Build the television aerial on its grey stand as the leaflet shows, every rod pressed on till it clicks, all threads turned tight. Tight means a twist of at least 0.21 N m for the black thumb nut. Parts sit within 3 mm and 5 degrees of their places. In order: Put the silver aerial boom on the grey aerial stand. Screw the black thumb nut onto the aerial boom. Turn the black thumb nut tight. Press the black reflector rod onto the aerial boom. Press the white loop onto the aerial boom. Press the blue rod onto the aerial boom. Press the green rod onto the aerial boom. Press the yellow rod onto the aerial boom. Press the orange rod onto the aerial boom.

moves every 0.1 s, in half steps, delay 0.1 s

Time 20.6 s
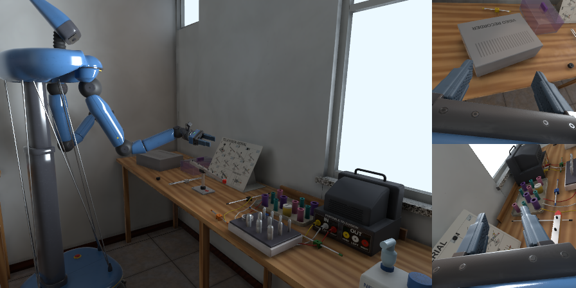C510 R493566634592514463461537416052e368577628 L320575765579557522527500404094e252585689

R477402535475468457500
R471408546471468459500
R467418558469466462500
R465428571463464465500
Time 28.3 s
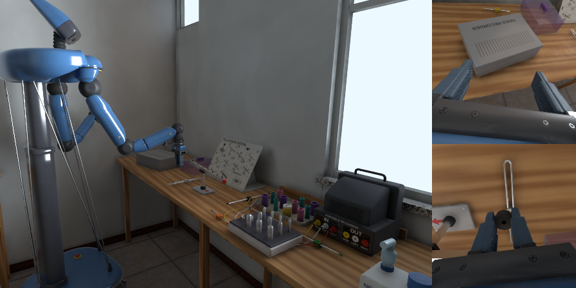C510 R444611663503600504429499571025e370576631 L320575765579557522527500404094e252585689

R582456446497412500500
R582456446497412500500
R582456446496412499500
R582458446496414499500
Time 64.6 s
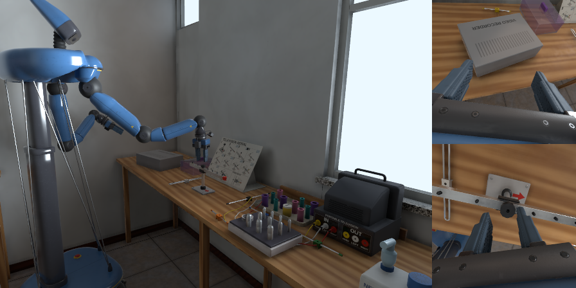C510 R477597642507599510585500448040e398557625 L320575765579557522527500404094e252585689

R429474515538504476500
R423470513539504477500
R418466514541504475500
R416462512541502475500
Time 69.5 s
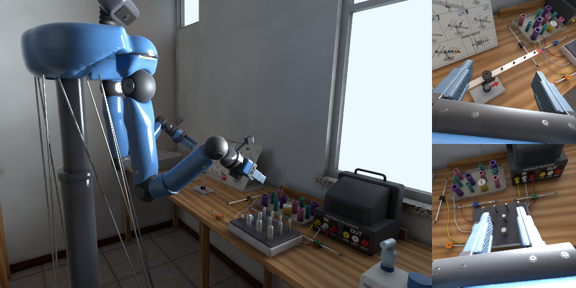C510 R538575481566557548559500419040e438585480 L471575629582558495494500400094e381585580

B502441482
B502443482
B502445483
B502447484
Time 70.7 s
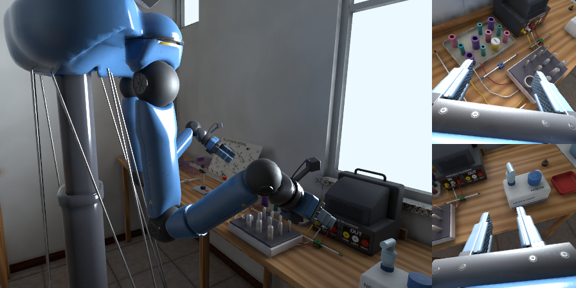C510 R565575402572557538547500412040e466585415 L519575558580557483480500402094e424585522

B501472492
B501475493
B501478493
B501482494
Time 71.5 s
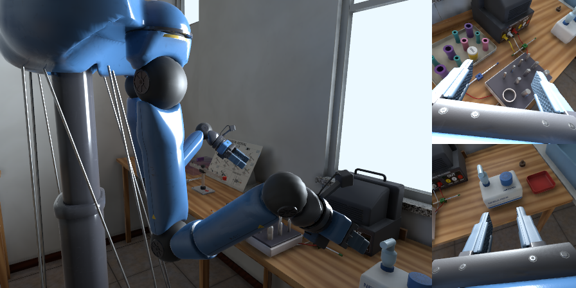C510 R571575378574557535543500410040e472585396 L531575536579558480476500403094e434585505

hold
hold
hold
hold
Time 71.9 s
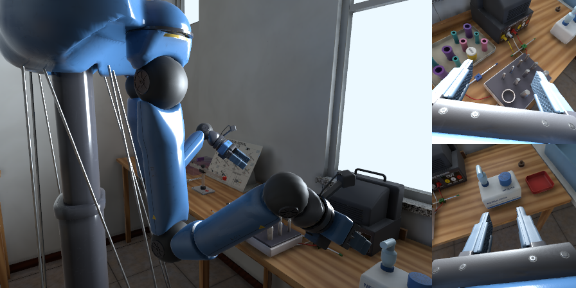C510 R571575378574557535543500410040e473585396 L532575536579557480476500403094e435585504

hold
L505516524500492500460
L509534552500482500460
L513548577500474500460
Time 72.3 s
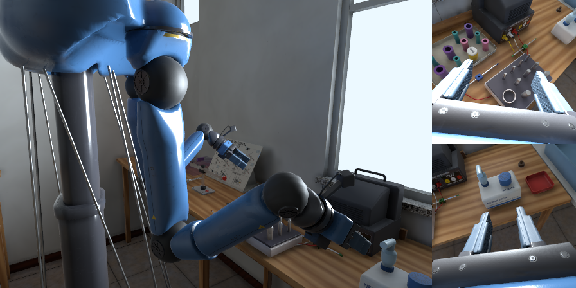C510 R571575378574557535543500410040e473585396 L532576538580558482478500402094e435585504

L515558591500470500500
L517562598500466500460
L517562598502466501469
L515562598502466501500
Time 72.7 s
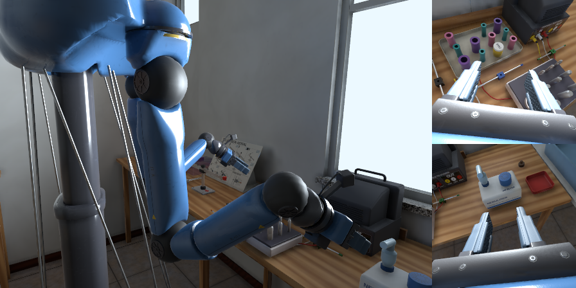C510 R571575378574557535543500410040e473585395 L536589557582557499499499400063e435585505

L515562598503466500500
L515564598501466498500
L513562597500464500500
L513562597500464500500
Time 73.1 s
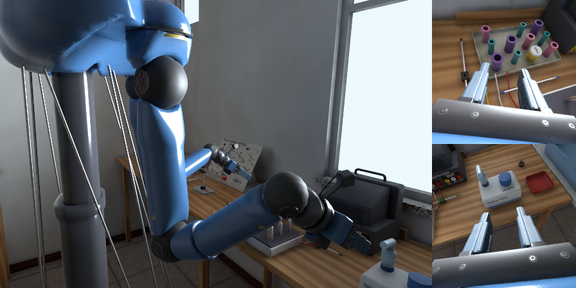C510 R571575378574557535543500410040e473585395 L539603578580557519524500403046e439585509

L513562594502466501500
L510562577502470501500
L507558555500476500500
L503550530500484500500
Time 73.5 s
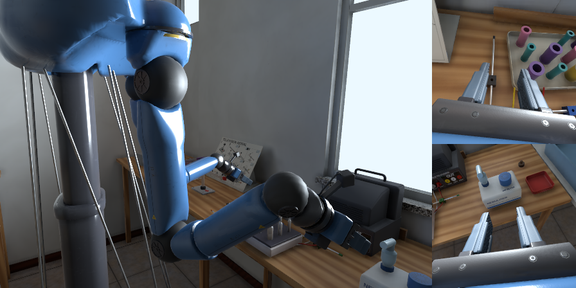C510 R571575378574557535543500410040e473585395 L542617597572558538547500412046e445583516

L500538510502490501500
L496534499
hold
L498522496497498490500
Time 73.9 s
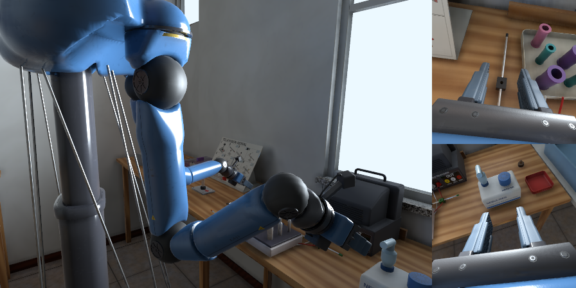C510 R571575377574557535543500410040e473585396 L542622602567560545553503416046e448582519

hold
L502522494
L510536497496502485500
L517554500496502482500
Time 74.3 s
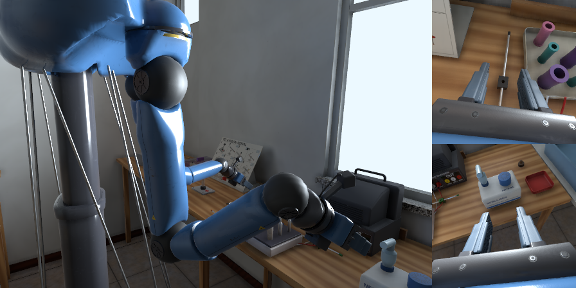C510 R571575377574557535543500410040e473585396 L542623602565561545555504416046e449582519

L523570502495502479500
L523584502495504476500
L520548507
L506532499
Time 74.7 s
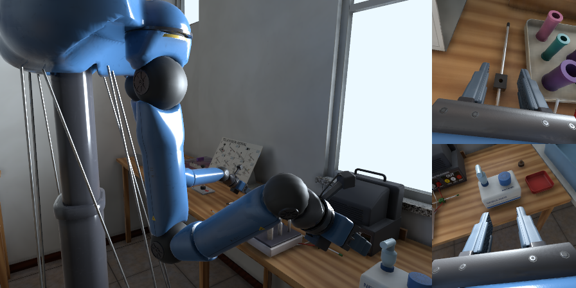C510 R571575378574557535543500410040e473586395 L546635603569558544555499416046e452580522

L502518494
L502510494501500496500
L502506497
hold
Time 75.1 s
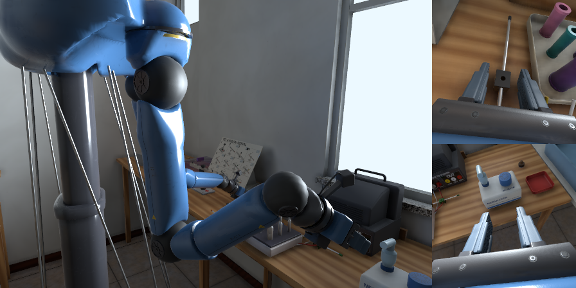C510 R571575378574557535543500410040e473585396 L547641603571555544554497416046e454579524

hold
hold
L502492501501502506460
L501486506502502511460
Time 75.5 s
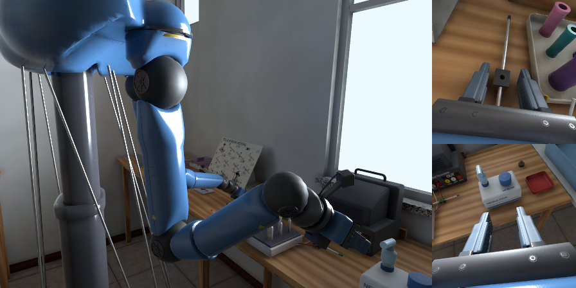C510 R571575378574557535543500410040e473585395 L547641603571554544554496416046e454579524

L498490506501500508460
hold
L500498500500500500465
L500498500
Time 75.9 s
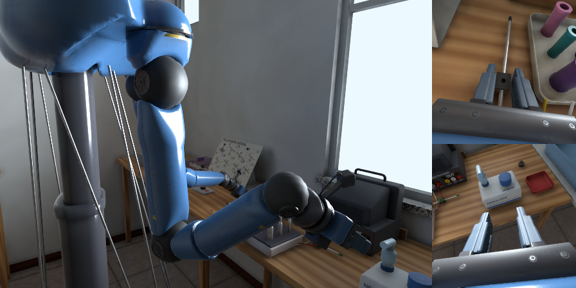C510 R571575378574557535543500410040e473585395 L547640604569558544554500416028e454579524

hold
hold
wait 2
L500484500
L500466500
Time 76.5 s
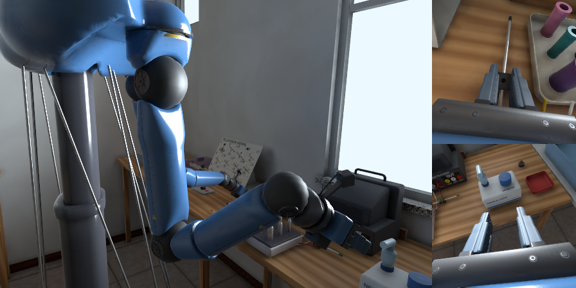C510 R571575378574557535543500410040e473585395 L547639604569558544554500416021e454579524

L500446500499502502500
L499430502499506502500
L492416504497510500500
L484406505497512500500
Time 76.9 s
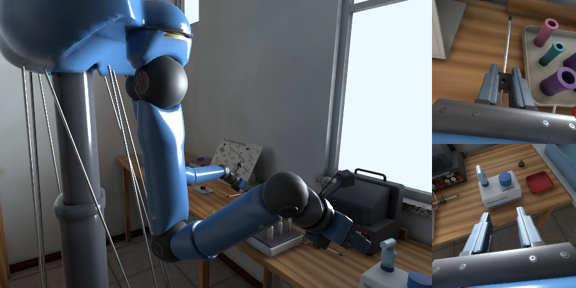C510 R571575378574557535543500410040e473585395 L547628604569558542552500415021e452580522

L472402507499512502500
L462406507499512502500
L449412505500512500500
L442418502501512498500
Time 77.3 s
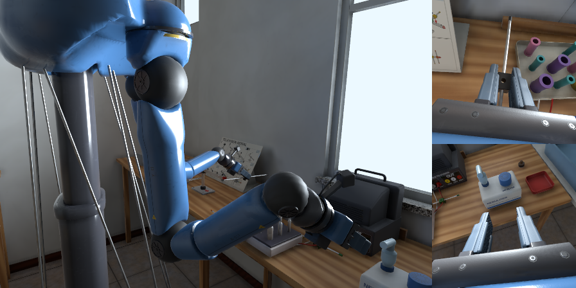C510 R571575378574557535543500410040e473585395 L541608605572560535545499411021e449581523

L444430498501512498500
L451444499500512500500
L461460499500508500500
L473472500500506500500
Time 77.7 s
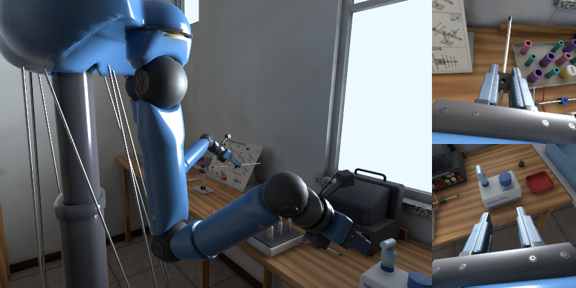C510 R571575378574557535543500410040e473585395 L529592605575559529536500407021e445581523

L486486502
L496494502
hold
hold
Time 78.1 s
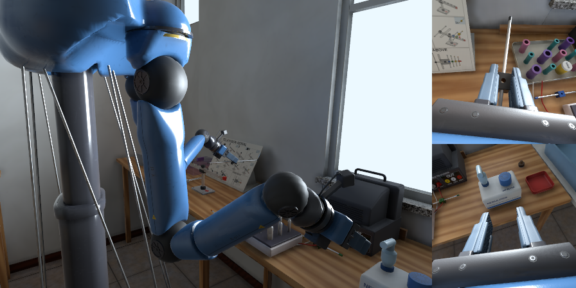C510 R571575378574557535543500410040e473585395 L525588605576559527534500406021e444581524

B500503503
B501512510
B503525520
B505538530
B505548537
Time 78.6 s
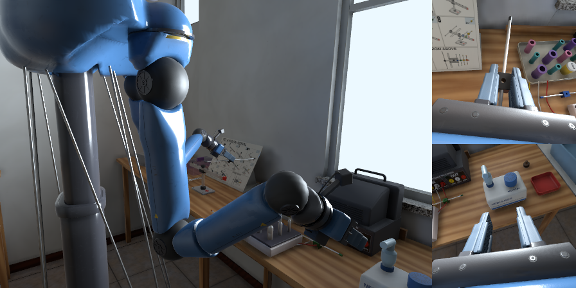C510 R572576386573557538546501411040e473585402 L519587611575559530537500407021e440581529

B505553542
B505555544
B505553543
B504549540
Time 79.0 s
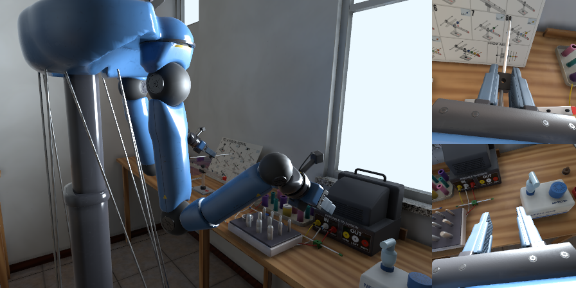C510 R571575428568558546556500417040e471585429 L491589646571559538548499412021e423581552

B504540534
B503530525
B502518515
hold
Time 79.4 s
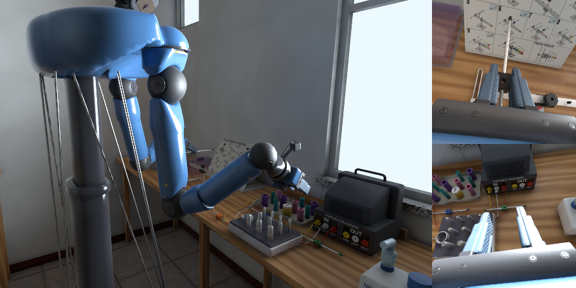C510 R566575461563557553565500424040e467585452 L464589669567559545557499418021e406581568

hold
hold
hold
hold
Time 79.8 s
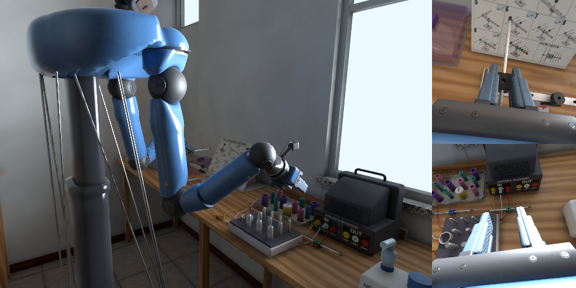C510 R567575462562557554565500424040e467585453 L462588669566559547558500418021e405581569

hold
hold
hold
hold
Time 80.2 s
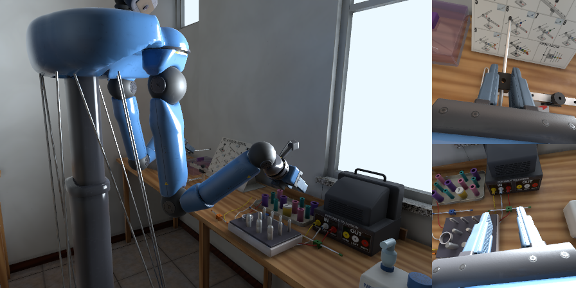C510 R566575463562557554565500424040e467585453 L461589670566559546558499418021e405581570

hold
L504516495
L506536495
L509544494
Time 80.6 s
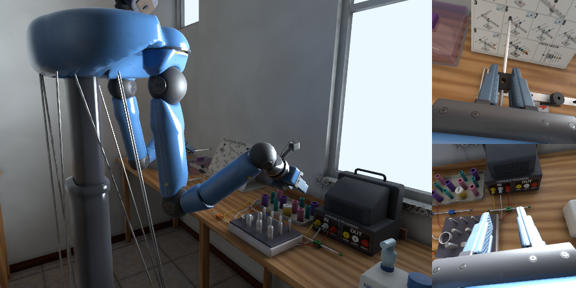C510 R566575462562557554565500424040e467585453 L462590669566559546558500418021e405581569

L509542492502500501500
L506530492
L505520494
L502510497
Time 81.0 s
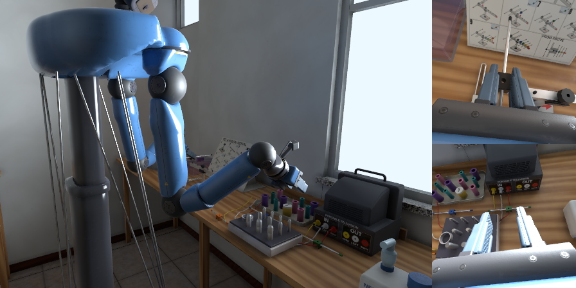C510 R566575463562557554565500424040e467585453 L464598668566559547558501418021e404582565

hold
hold
hold
hold
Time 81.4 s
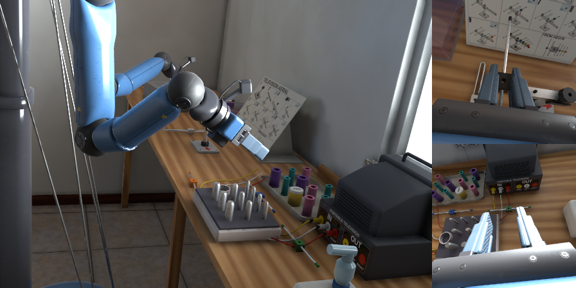C519 R533587497576557531538500407040e435598520 L501612723577559523529501404021e412595645

L500498500
hold
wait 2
L499506502
L499512504
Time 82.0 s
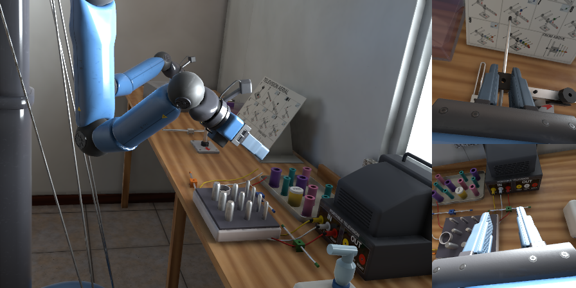C519 R533587497576557531538500407040e435598520 L501612724577559523529501404021e412595645

L499514504
L499514502
L500516500
L501516498
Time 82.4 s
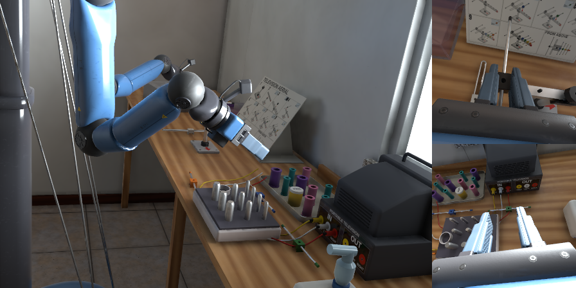C519 R533587497576557531538500407040e435598520 L501615724577559523529501404021e412595645

L501510498
hold
hold
hold
L498512499
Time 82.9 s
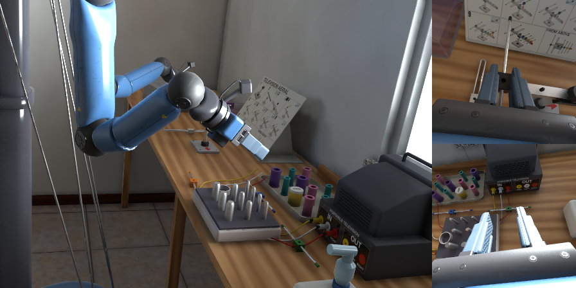C519 R533587497576557531538500407040e435598520 L501617724577559523529501404021e412595645

L498524499
L498534499498500499500
L498542499
L500544500
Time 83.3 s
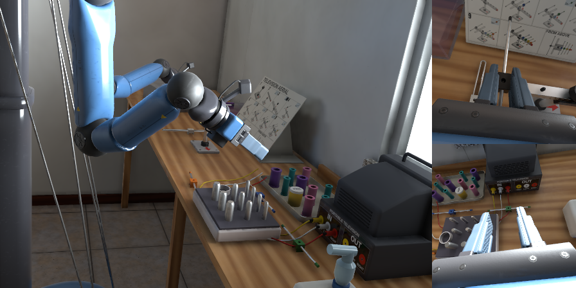C519 R532587496576557531538500407040e435597520 L501618724578557524529501404021e411595645

L500540500
L500522500
L500506500
L500498500
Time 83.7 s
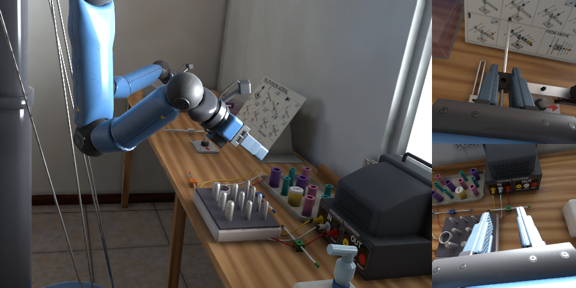C519 R532588496576557531538500407040e435598520 L501618724579556524529500404021e411595644

L500494500
L500494500
hold
hold
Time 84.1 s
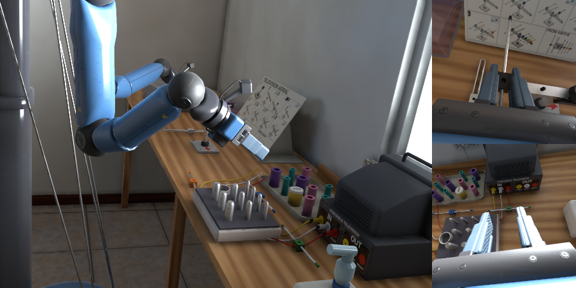C519 R533587497576557531538500407040e435598520 L501618724578558523529500404021e411595645

hold
L499496502500500500513
L499498502
hold
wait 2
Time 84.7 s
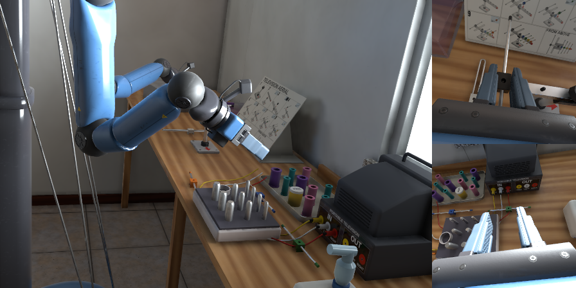C519 R533587497576557531538500407040e435598520 L501618724578558523529500404031e411595645

hold
hold
hold
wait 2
L498484499
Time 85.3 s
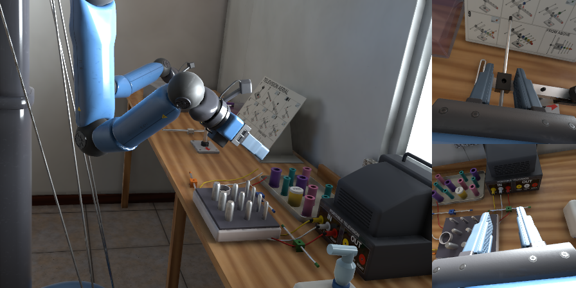C519 R533587497576557531538500407040e435598520 L501618724578559523529500404034e411595645

L497468501
L489458513
L477460526500500500512
L461496542
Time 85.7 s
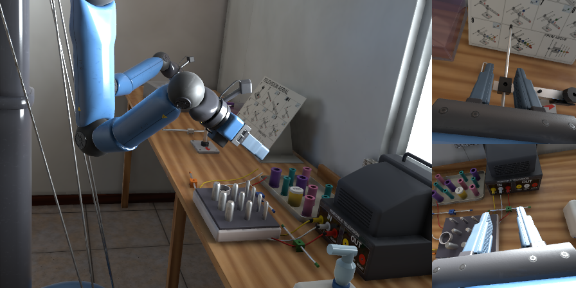C519 R533587497576557531538500407040e435598520 L499611726578559523529500404034e412595646

L452538552
L457572541
L471590524
L484588510
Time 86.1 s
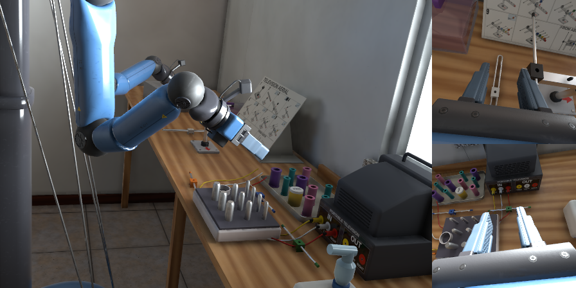C519 R533587497576557531538500407040e435598520 L491621735578558523528500404046e411594650

L493574502
L496556499
L499540497
L500520500
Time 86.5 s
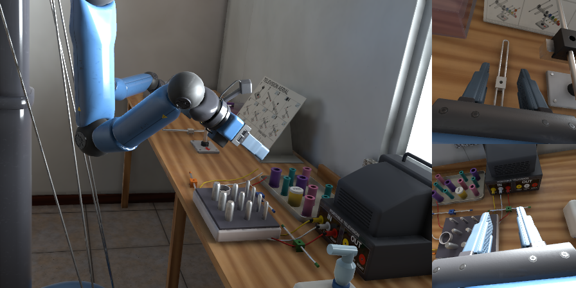C519 R533587497576557531538500407040e435598520 L489636736578558523529500404046e410594650

L500506500
hold
hold
L508516501
L516532503
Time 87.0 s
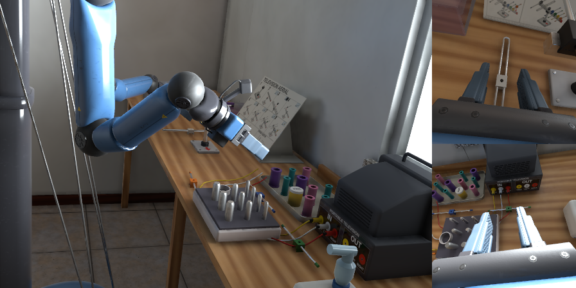C519 R533587497576557531538500407040e435598520 L489638736578559523529500404046e410594650

L522538505
L522540505
L512538502499498502500
L503530499
